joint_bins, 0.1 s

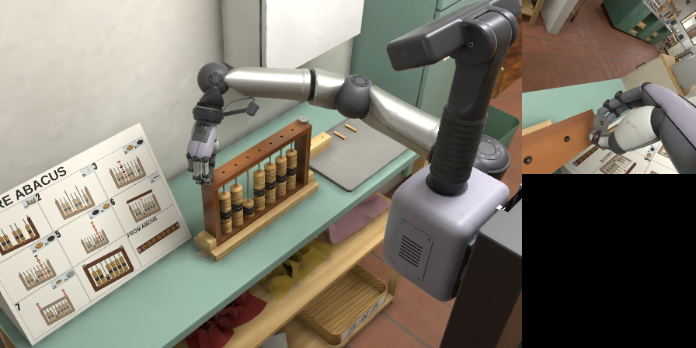R joints 99 -2 94 49 -52 -83 -65, 493 168 226, 0 0 -100, -45 89 0, 20, tips 13 22 105, 20 56 106, 6 54 105, -8 34 55. Torso joints 720. Base. Camera -277 762 1086, 54 -52 -66, -70 -71 0

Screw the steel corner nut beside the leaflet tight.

128 128 128 127 128 128 128 13 128 132 127 128 126 127 128 126 128 128 128 127 128 128 128 128
